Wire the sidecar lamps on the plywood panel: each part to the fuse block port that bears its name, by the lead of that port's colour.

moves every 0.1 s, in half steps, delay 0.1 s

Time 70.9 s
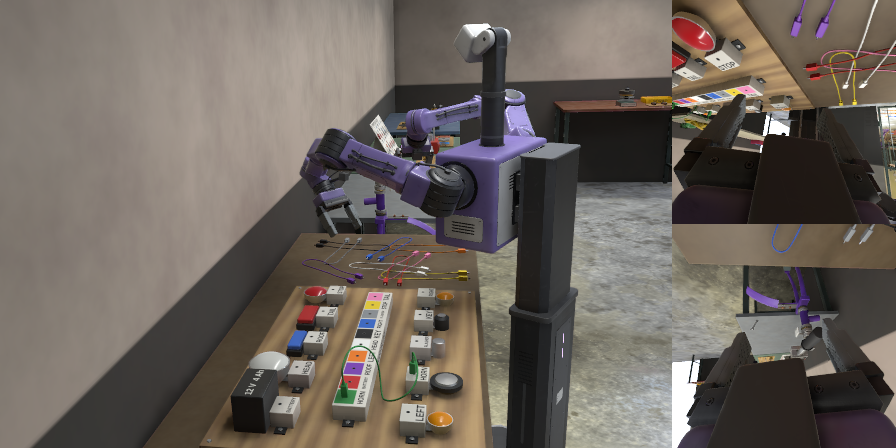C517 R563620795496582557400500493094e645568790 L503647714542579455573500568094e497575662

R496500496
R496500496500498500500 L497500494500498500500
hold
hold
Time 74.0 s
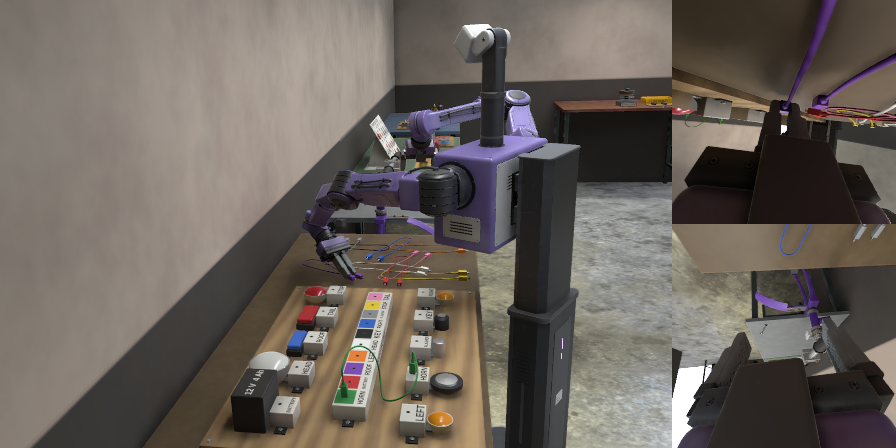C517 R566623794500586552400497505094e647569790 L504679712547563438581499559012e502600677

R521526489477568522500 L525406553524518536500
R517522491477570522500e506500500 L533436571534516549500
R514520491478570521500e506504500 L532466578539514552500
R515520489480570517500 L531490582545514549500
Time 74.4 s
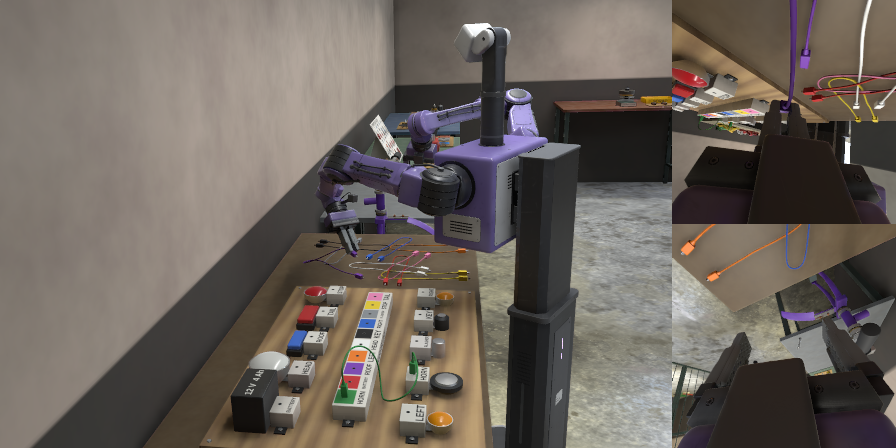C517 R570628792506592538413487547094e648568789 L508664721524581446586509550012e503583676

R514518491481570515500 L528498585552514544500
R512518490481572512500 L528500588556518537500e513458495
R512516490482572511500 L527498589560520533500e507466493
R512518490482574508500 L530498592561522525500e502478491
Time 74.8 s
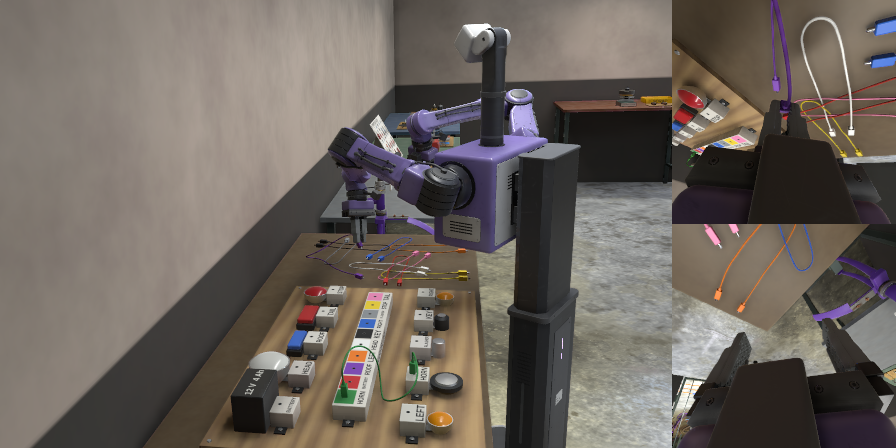C517 R572631791511597522443488581094e649568789 L513663736495596473587517546012e506575676

R512518490483574506500 L530496595563522520500e499482489
R511518491482574505500 L532496596564524512500e495490487
R511514491483572504500 L532490599564526507500e490498488
R509516490483574501500 L533488600562528503500e488508492
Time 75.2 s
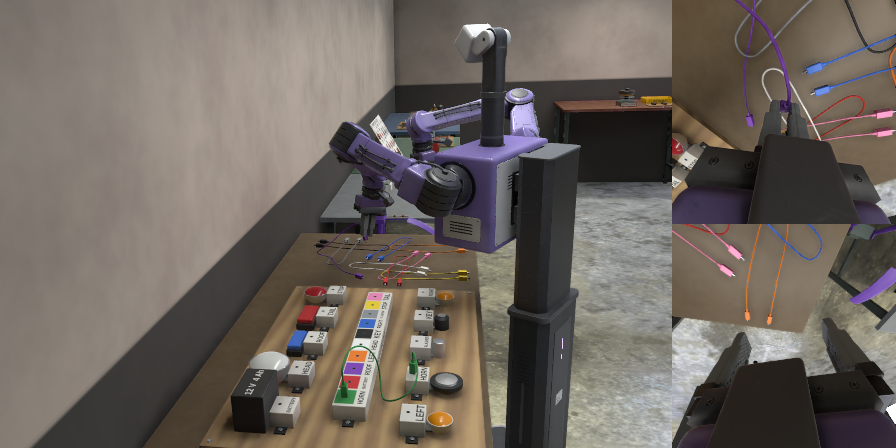C517 R574635789513599505486496599094e650568789 L519663753482598512591511539012e506573674

R511516488483574498500 L539486603559530500500e490518499
R509516490481574497500 L543484607554530500500e502522513
R511514491481572494500 L545482605544526502500e513526525
R511514491481572494500 L537484587531518504500e520522532
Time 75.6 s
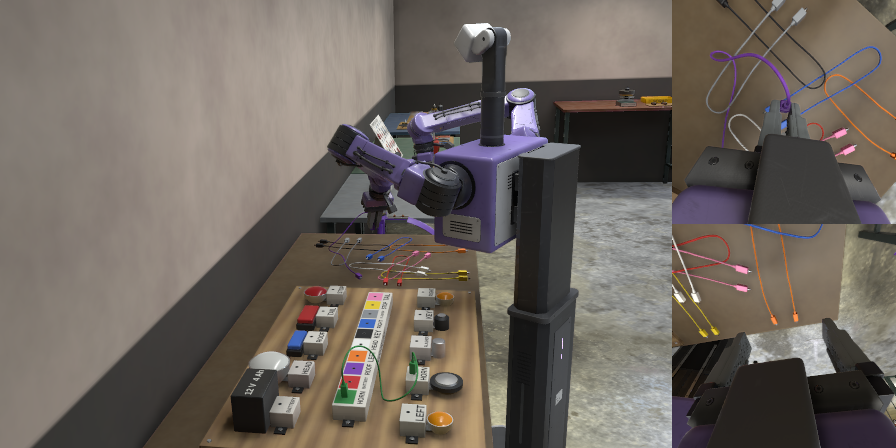C517 R576637787513598488532507594094e652568788 L526660772488587548597501524012e506576676

R511514491481572491500 L526486561519508503500e518514525
R508514488480572490500 L511494532
R508512488480572487500e513510501 L502498513503500500500
R506512487478572485500e516512501
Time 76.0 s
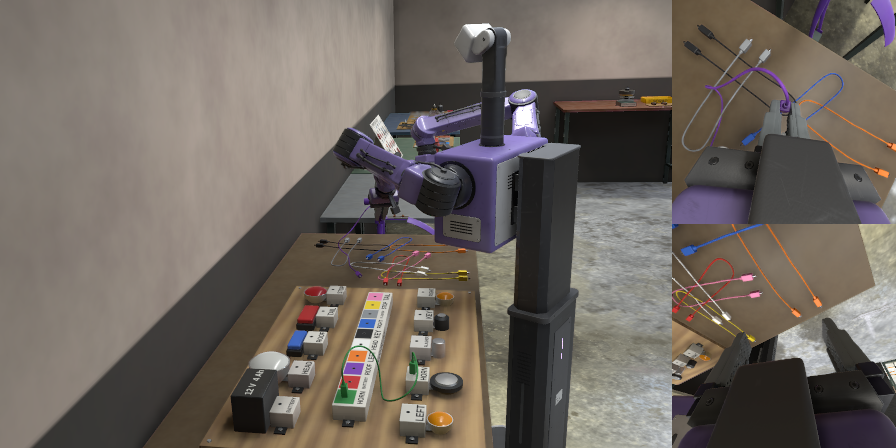C517 R578640785509595471571514569094e654569788 L531658782489581558598500518012e509578680

R507512490477570484500e518514501
R508514491475570483500e518514501 L499500499
R508514491474568481500
R511518488472566480500
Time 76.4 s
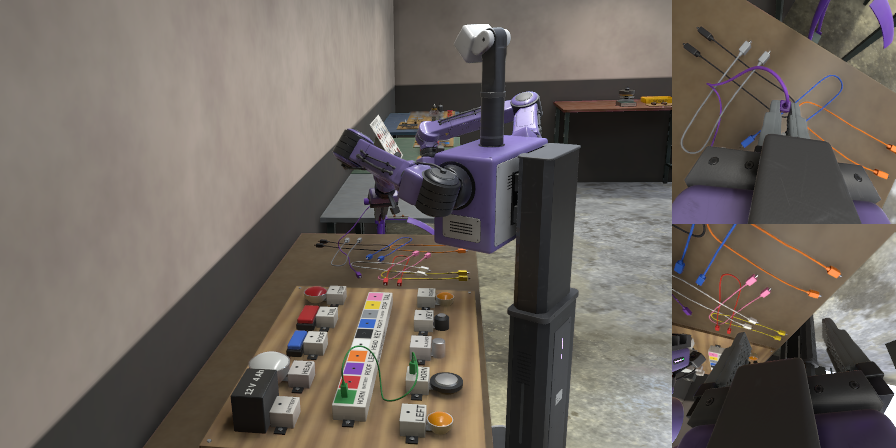C517 R579642783502589455595513530094e657572788 L531658782489581558598500518012e509578680

R514520488471562479500
R515522489474550481500
R515522492480536487500
R511516494488518492500
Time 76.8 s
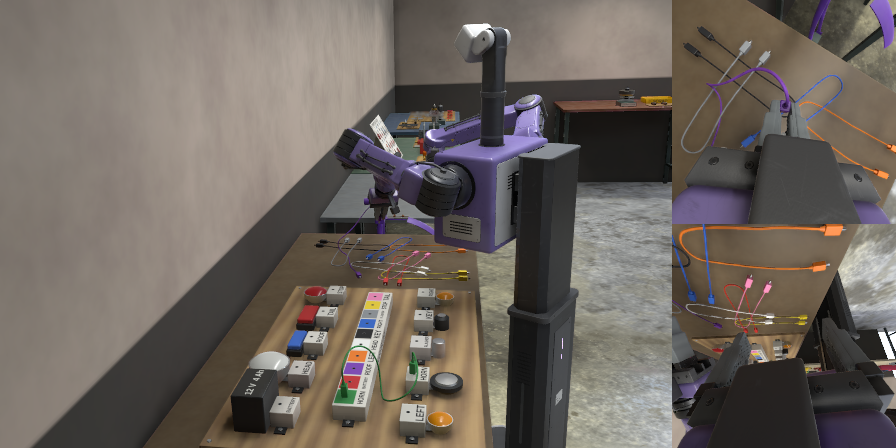C517 R582646781493581441600503493094e661574788 L531658782489581558598500518012e509578680

hold
hold
hold
hold
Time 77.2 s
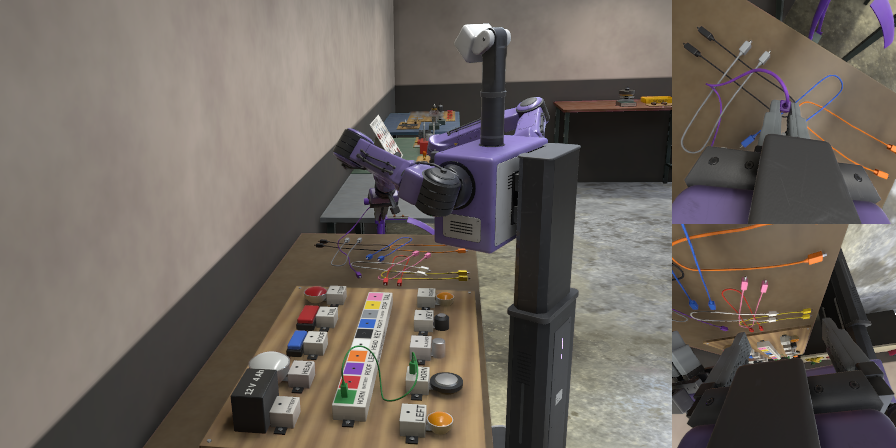C517 R583648781492578439599500487094e661575788 L531658782489581558598500518012e509578680

B500500505
B500500515
B500500527
R496500499 L497500497 B500500539
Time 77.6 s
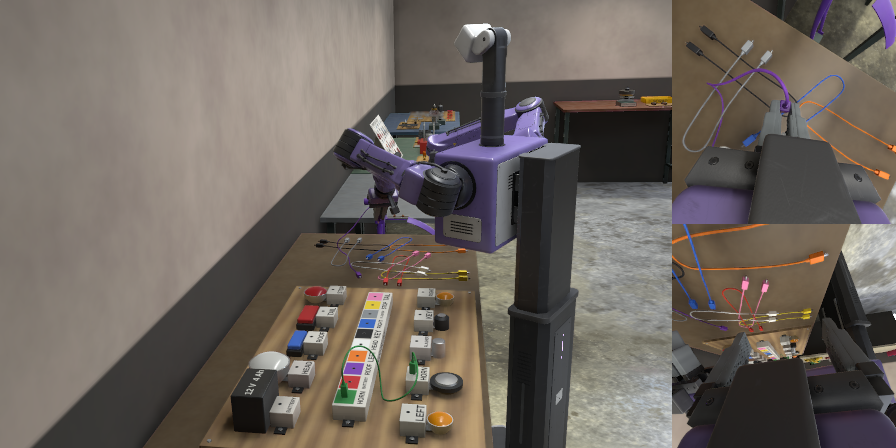C517 R580648780493578438599500490094e657575790 L528658781488581557598500521012e508578676

B500500549
L497500497 B500500558
R499500499 B500500565
B500500572
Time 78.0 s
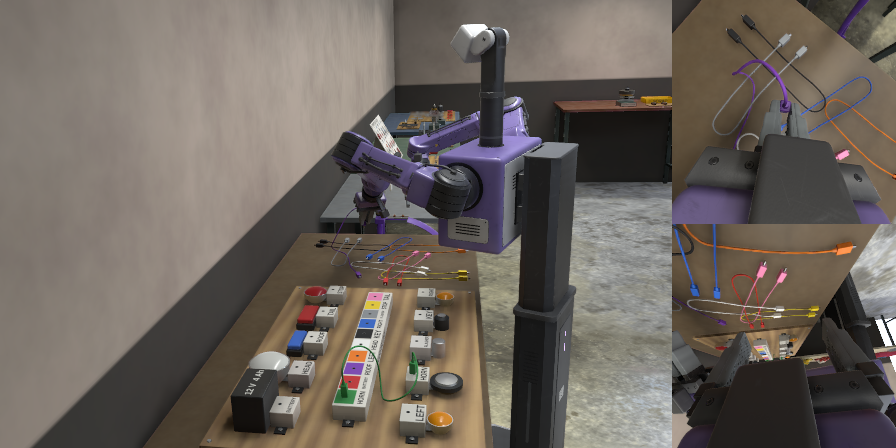C517 R564648775502579438600500504094e637575796 L512658768480581555594500534012e508578660

B500500578
L498498496 B500500583
R500498497 B500500585
R500498497 B500500586
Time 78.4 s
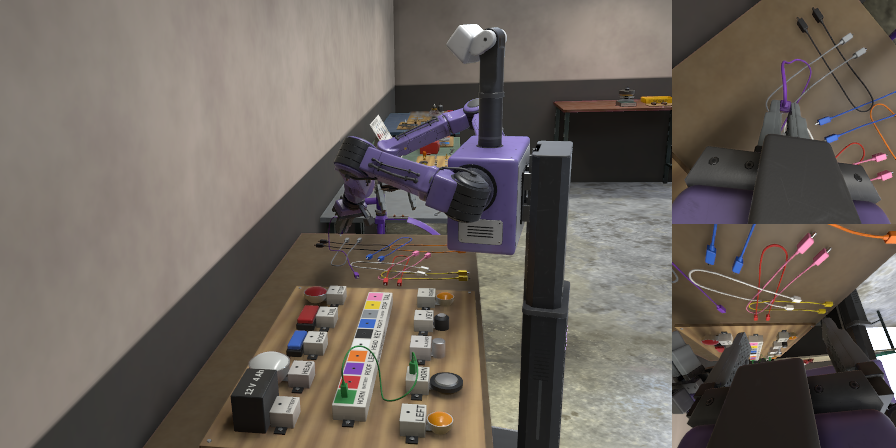C517 R541648762516579440597500526094e606575798 L492658743468581549584500554012e512578637

B500500586
B500500584
L500500500 B500500580
B500500574
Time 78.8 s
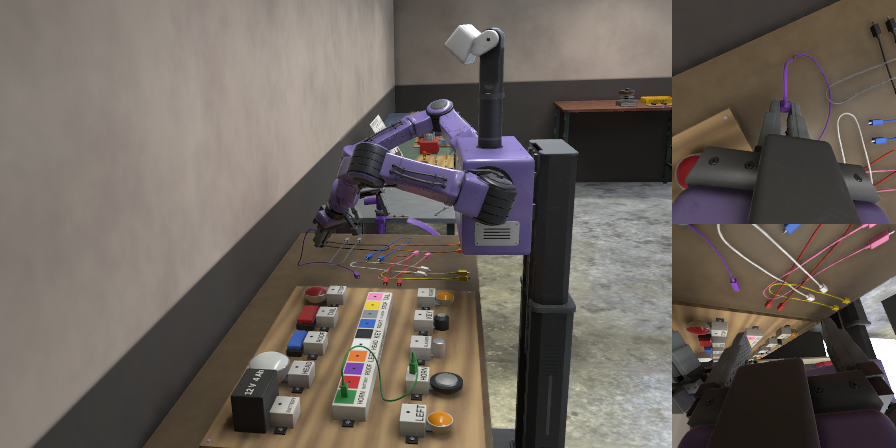C517 R520648742530579446588500548094e575575794 L477658713458581541569500572012e521578615

L501500501 B500500568
B500500560
R501500501 B500500551
B500500540
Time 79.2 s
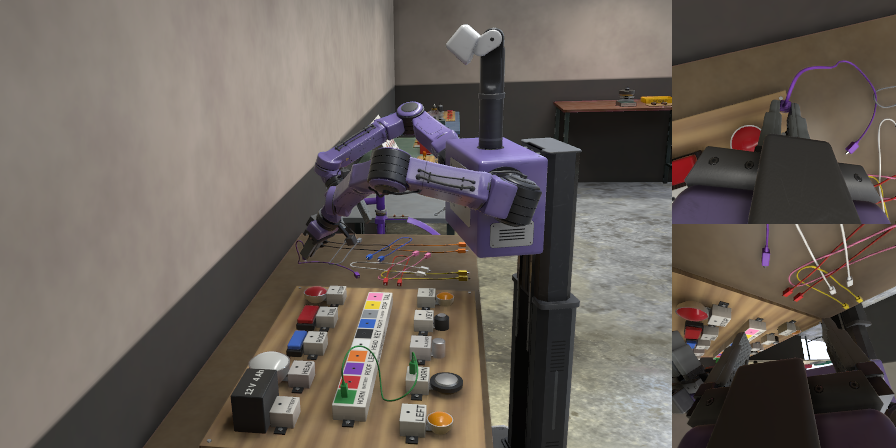C517 R507648724539579452577500563094e554575786 L471658688451581532555500584012e531578600

L500500503 B500500529
B500500518
R502500504
L500498503
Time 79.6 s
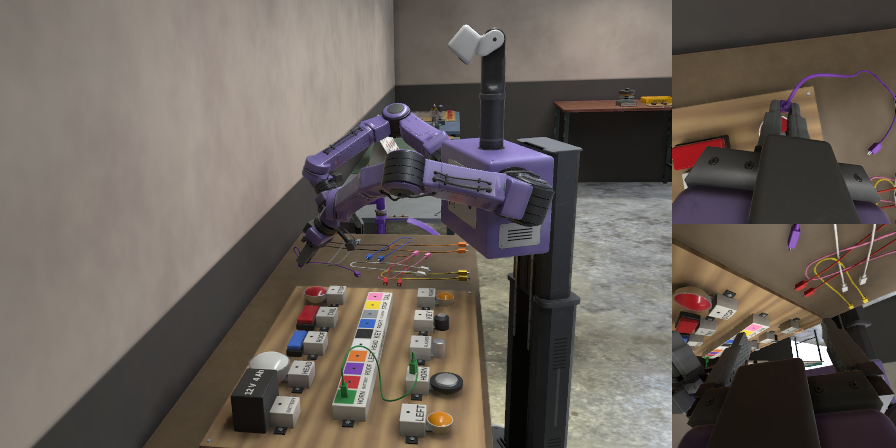C517 R503648717543579455572500569094e547575782 L469658677449581528548500588012e535578596

hold
hold
hold
hold
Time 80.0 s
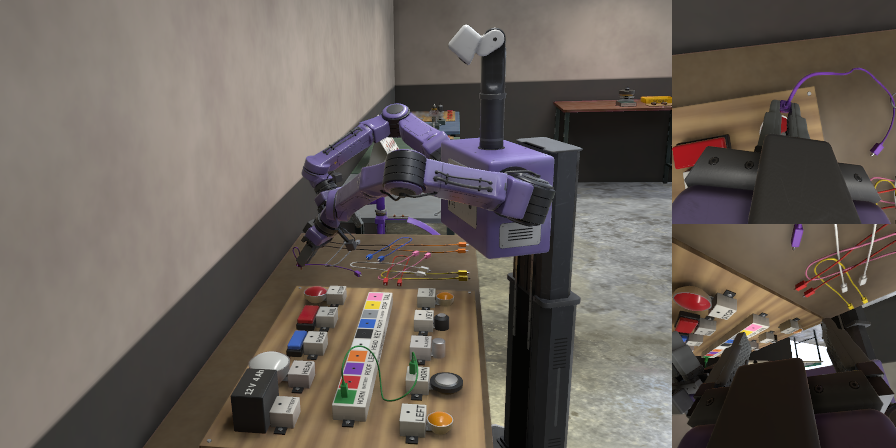C517 R503648717543579455573500569094e547575783 L469658678449581528548500588012e535578596

R503510503500500500460
R506524508497504497460
R513552515487514491460
R520578523477526484478
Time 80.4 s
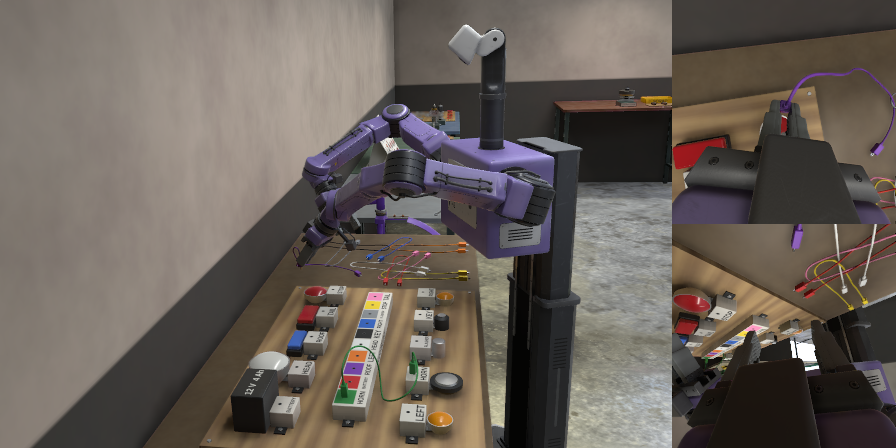C517 R504650718543578454573500568043e548577784 L469658678448581528548500588012e535578596

R525600529466538478500e534598539
R524610530463542475500e533594532
R521612527471534479500
R517610523481522485500
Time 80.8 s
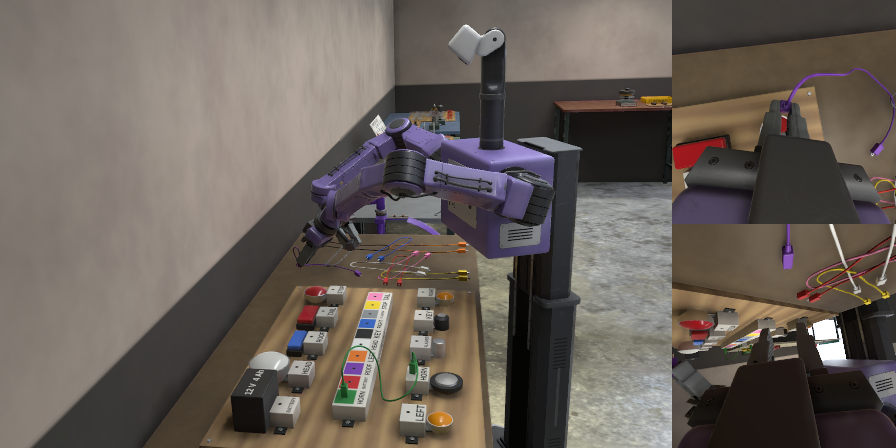C517 R508668723539560430587501550032e552593789 L469658678449581528548500588012e535578596

R509592514491510495500
R503572506
R501544501
R501526501
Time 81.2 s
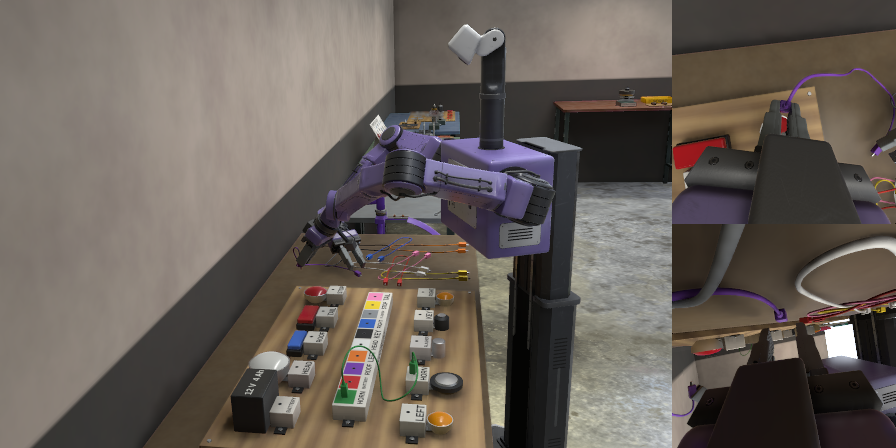C517 R510683725537554424590500544032e545594785 L469658678449581528548500588012e535578596

hold
hold
hold
R500500500501500499468
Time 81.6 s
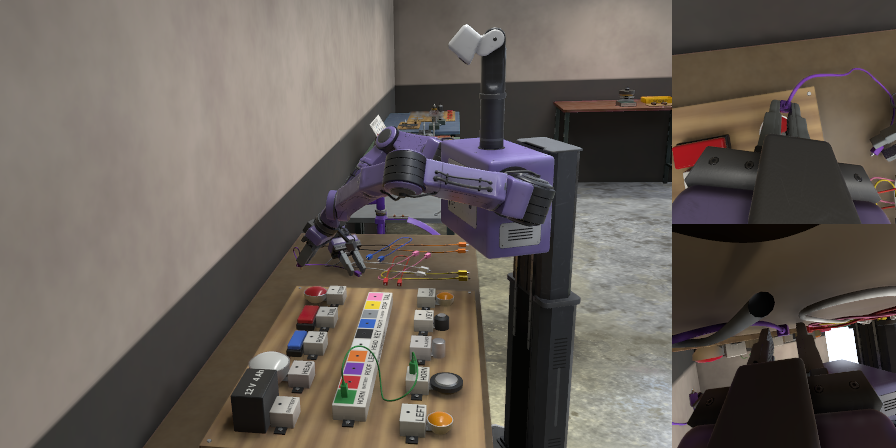C517 R510686725537554424590500544032e544594785 L469658678449581528548500588012e535578596

hold
R500500500500500500500
hold
hold
hold
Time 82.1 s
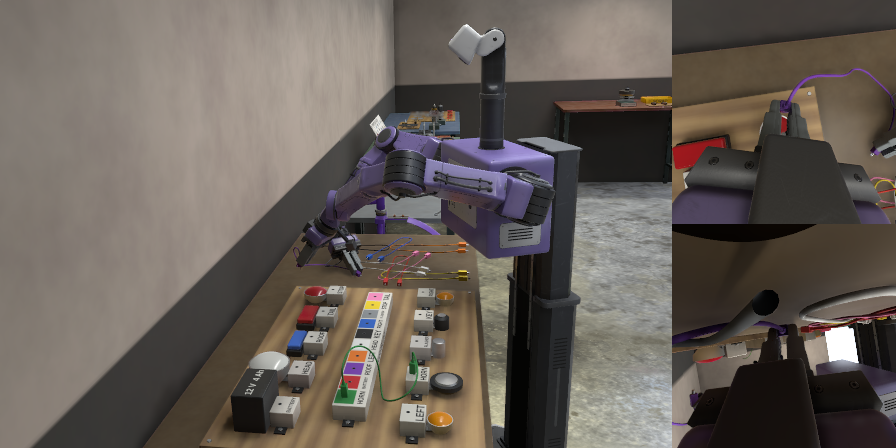C517 R510686725537554424590500544012e544594785 L469658678449581528548500588012e535578596

R500484497493504502500 L503498497
R498466496483510506500 L503498494
R497442494468520514500 L504496487
R494426495456526519500 L506494481
R493418493446530524500e634588540 L511490473499498499500
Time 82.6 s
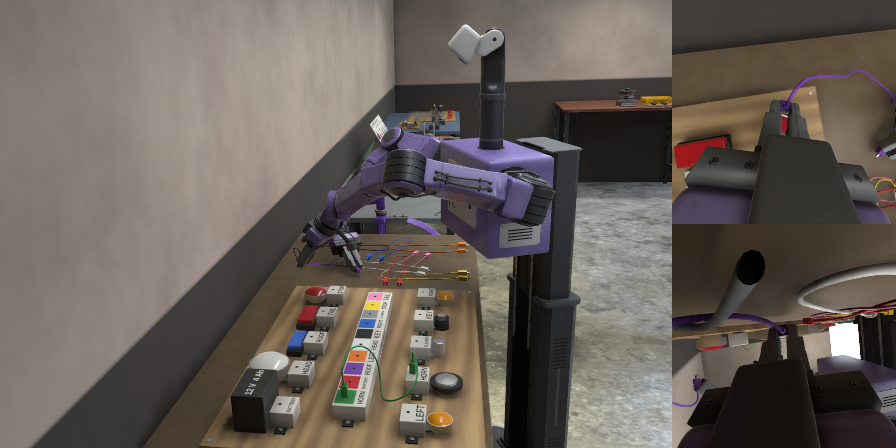C517 R509679725528547416593510536012e557599791 L469657676449581528548500588012e535577594

R492416490443528530500e624590521 L514488464
R491404483448518539500e607574508 L515486451497496497500
R489390471461506549500e576554499 L516484441497494497500
R491394451483484555500e518520498 L518482430496490499500
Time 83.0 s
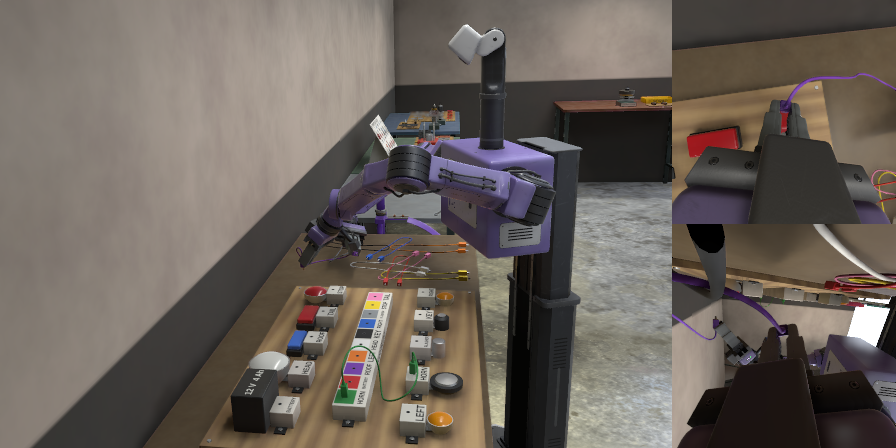C517 R507663723508520402592537515012e576613794 L472655670449582526547501588012e538573588

R491412435503468554500 L522480423494486497500
R491444430522456547500 L523476413494480497500e532462450
R493470434536454541500 L525474404494474497500e537460450
R492488444543452536500 L526472394494466500500e543458450
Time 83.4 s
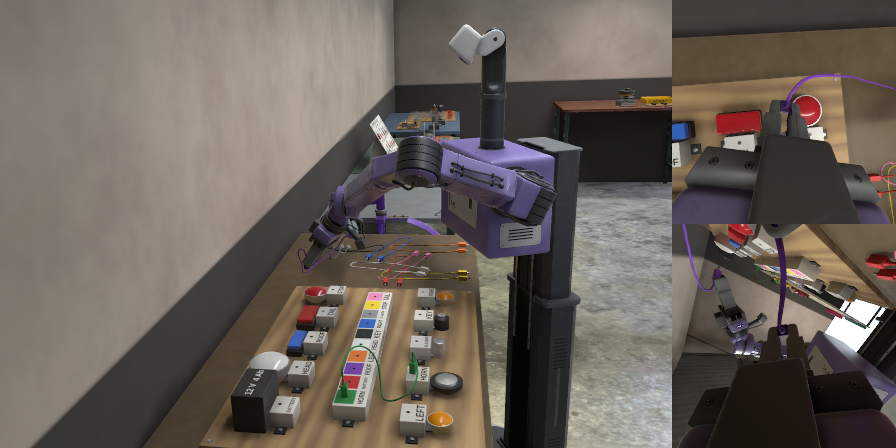C517 R506649712520527406571562533012e566607793 L476651656447583519538503592012e543567579

R495494449546452536500 L530470387494460500500e547454454
R494496454544452535500 L531466380496454502500e552452455
R491496451540452539500 L532466375497450503500e556454456
R487494443532450542500 L534464374499446504500e560458457
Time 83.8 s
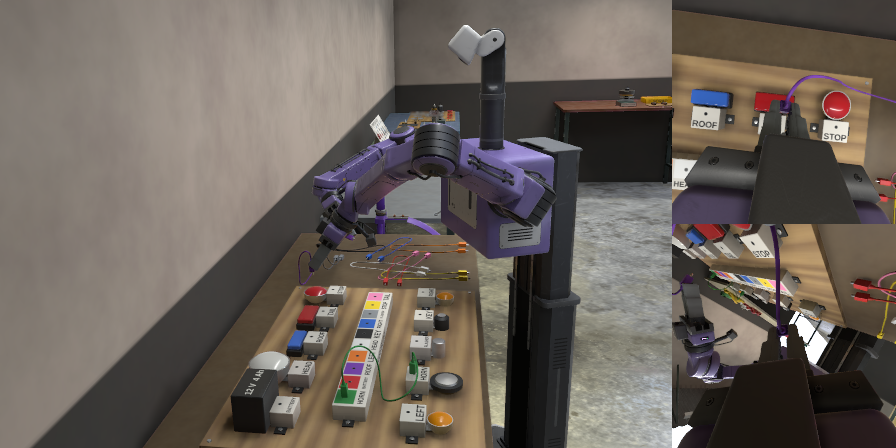C517 R504648703536557426542561568012e548588787 L481646635444583504515505599012e552559570

R483490433522448547500 L535466372502444507500e565462459
R479486422511446548500 L534464374503442508500e565468459
R478482415502444548500 L534464374503442511500e566472460
R476480405495444550500 L532464378505442513500e565478462
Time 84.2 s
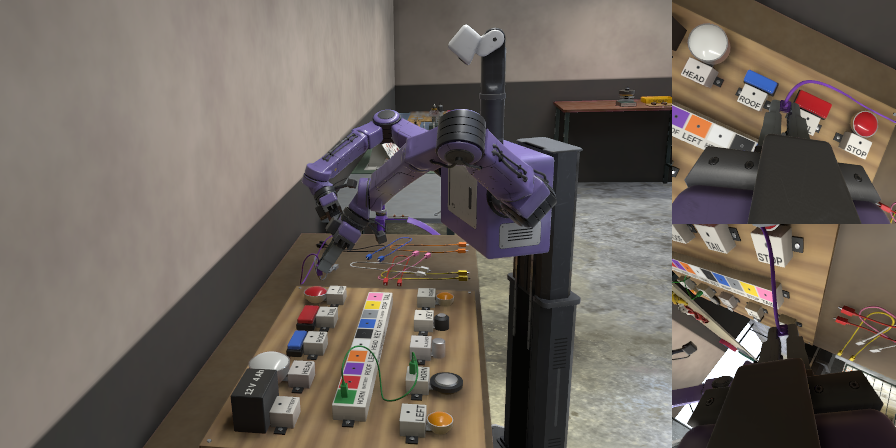C517 R501646690538576448499557582012e535575774 L487639613442580486481503598012e564553562

R474478401491444549500 L533466381508442515500e566482463
R472476394485444549500 L533466381509440517500e565486464
R469476391482446546500 L534466382511440518500e565490467
R469474385478446548500 L533466384508440518500e562492470
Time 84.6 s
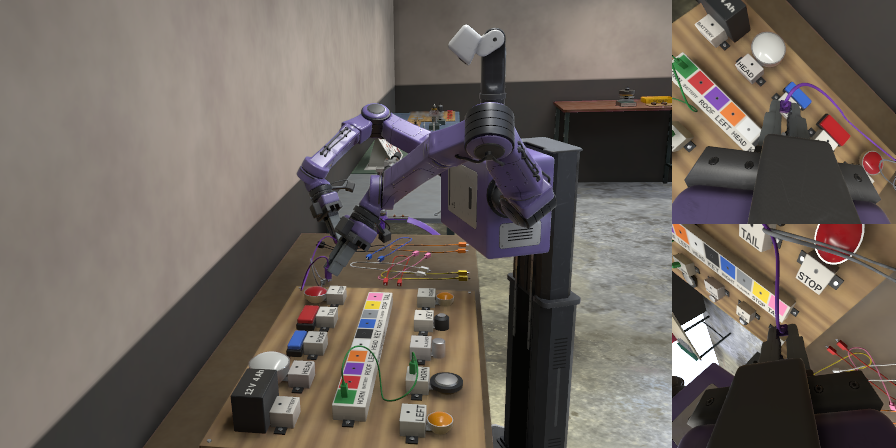C517 R496642672531584456454554571012e525571760 L493633592443576470448495585012e576550555

R468472384477448546500 L533470384508442518500
R469470380474450547500 L533486387504444514500
R466470377472452545500 L534508391500448508500
R466470374473452548500e467518427 L528540415497458497500e490502502
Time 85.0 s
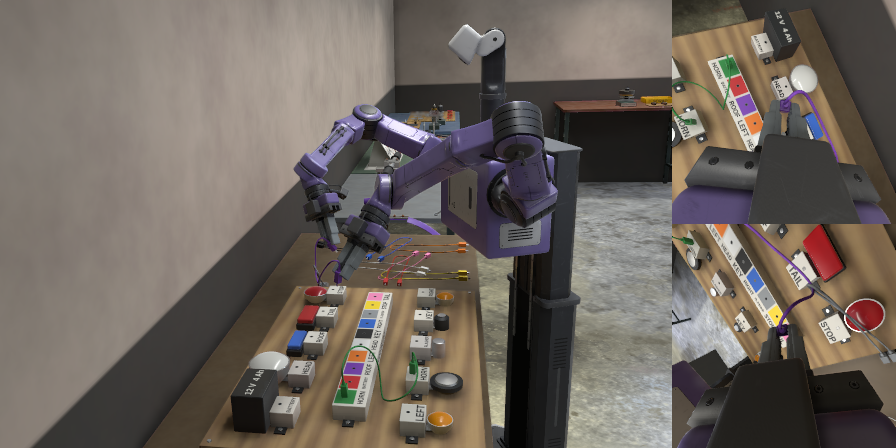C517 R491638651522586453421544543012e518571746 L499629572449573454423485562012e585550551

R464468373473454548500e469522424 L521568441497468489500e461510508
R463468372474456549500e473522419 L511586470499480483500e442518510
R460468369477458549500e480520412 L506588487503486484500e442522510
R459474363480462549500 L504580498506492484500e448526507
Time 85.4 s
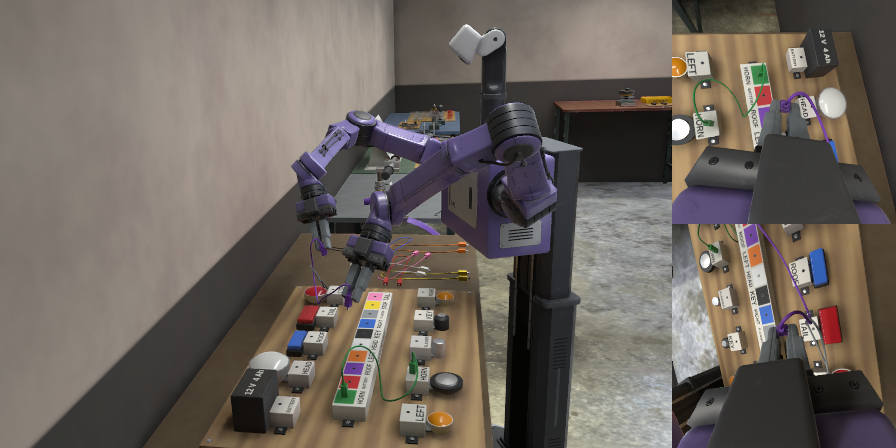C517 R485632628512583445403522511012e513575731 L502641562463575445412491547012e577553552

R461490362484468547500 L504572501505494486500e454524506
R467536381492478536500 L504560501505496486500
R473586414501486523500 L504552501504496487500
R482630457510498504500 L503540503504498490500
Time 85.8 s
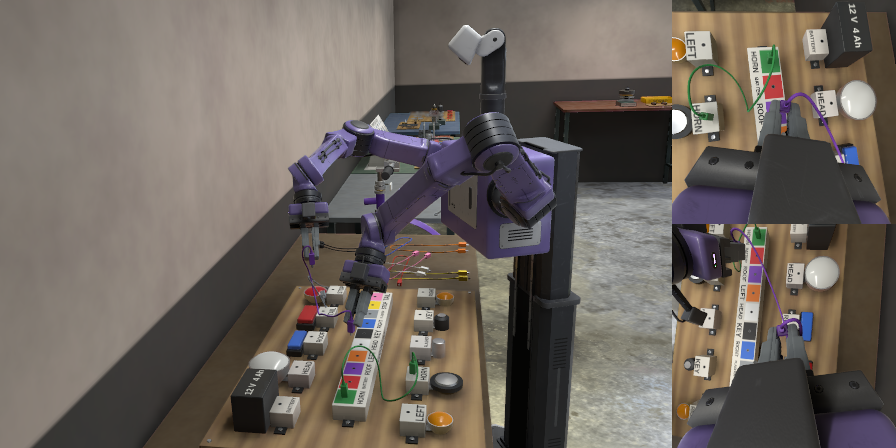C517 R479634604503581441401496490012e511581711 L503654561472579446410498543012e569557554

R490642488515504492500 L502532504
R496624504512508490500 L500520503
R498588509 L500512500
R499548504e497530494
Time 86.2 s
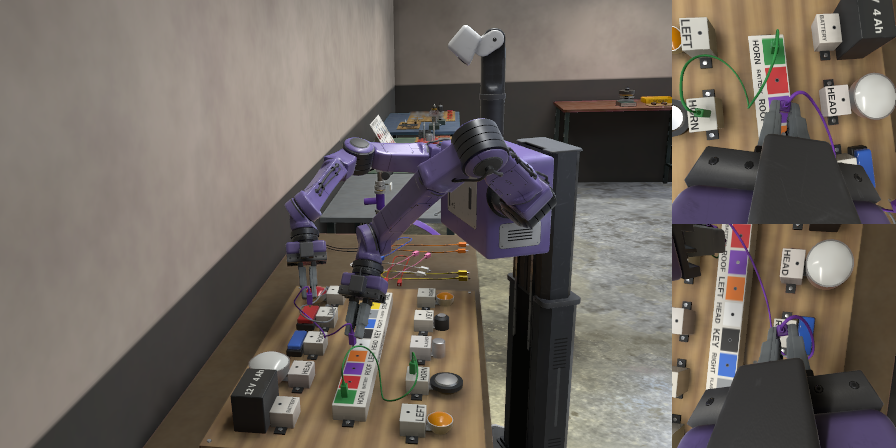C517 R478657601505584447400500491012e511591703 L503660562475581447409500542012e566558555

hold
L501500501
hold
hold
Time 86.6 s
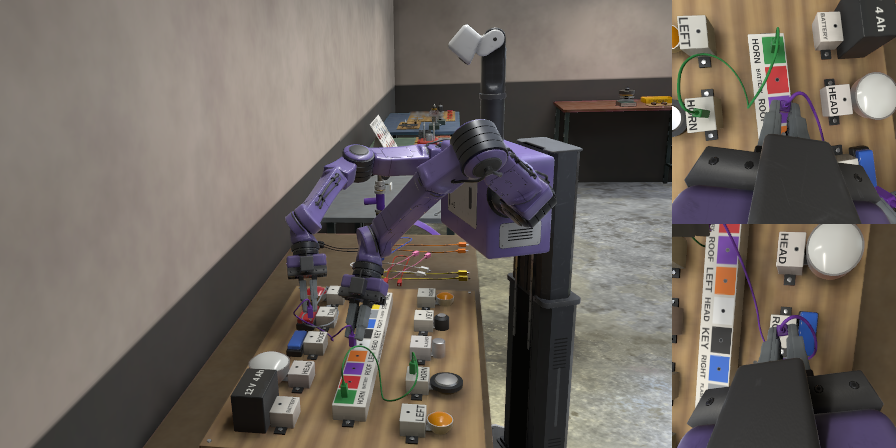C517 R478661601505585447400500492012e511593703 L503660562475581447409500542012e566559555

hold
hold
hold
R499514501 L500514500
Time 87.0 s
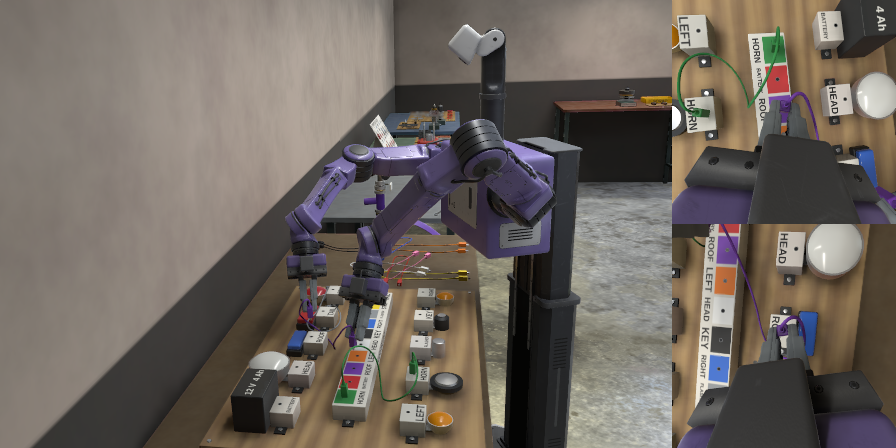C517 R478661601505585447400500492012e511593703 L503660562475581447409500542012e566559555

R500528503 L500530500e486520495
R500544503 L499544499
R499546501 L499546499501500501500
R500540500 L497540500
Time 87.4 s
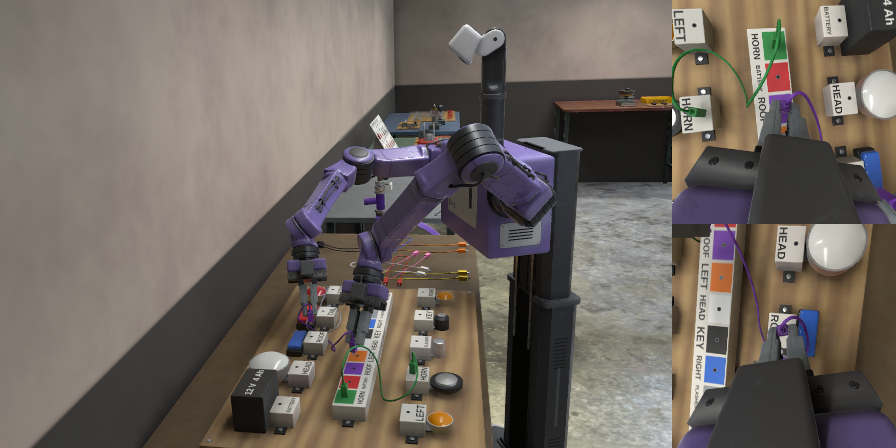C517 R478666601505585447400501492012e511597703 L503665562475581447409500542012e563562554

R500532500 L501532501
R501526501 L501526501
R501524501 L501524501
R500516500 L500518500
